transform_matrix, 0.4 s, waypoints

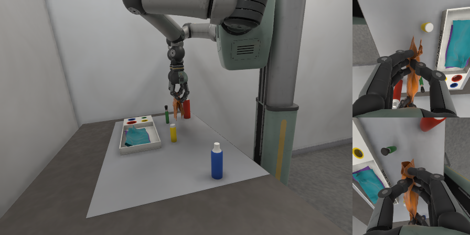R 376 -228 209, 0 0 -100, -97 -24 1, 0, tips 0 -5 143, 23 2 144, 0 12 148, -23 4 145. L 329 -60 207, 0 0 -100, 97 24 0, 0, tips 0 6 142, 23 -4 144, 0 -12 147, -23 -5 144. Base. Camera 184 838 394, 18 -94 -30, -98 -17 -8
right matrix: 0.244 -0.970 -0.004 0.376 -0.970 -0.244 -0.004 -0.228 0.003 0.005 -1.000 0.209; gripper: 0.000; thumb: 0.000 -0.005 0.143; index: 0.023 0.002 0.144; middle: 0.000 0.012 0.148; ring: -0.023 0.004 0.145
left matrix: -0.238 0.971 0.002 0.329 0.971 0.238 0.004 -0.060 0.004 0.003 -1.000 0.207; gripper: 0.000; thumb: 0.000 0.006 0.142; index: 0.023 -0.004 0.144; middle: 0.000 -0.012 0.147; ring: -0.023 -0.005 0.144
base: 0.000 0.000 0.000

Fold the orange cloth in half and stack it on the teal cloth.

right matrix: 0.309 -0.951 -0.006 0.453 -0.951 -0.309 -0.006 -0.184 0.004 0.008 -1.000 0.246; thumb: 0.000 0.004 0.139; middle: 0.000 0.001 0.144; ring: -0.023 0.001 0.144
left matrix: -0.306 0.952 -0.004 0.398 0.952 0.306 0.005 -0.018 0.006 -0.003 -1.000 0.245; thumb: 0.000 -0.001 0.139; middle: 0.000 -0.003 0.143; ring: -0.023 -0.003 0.143
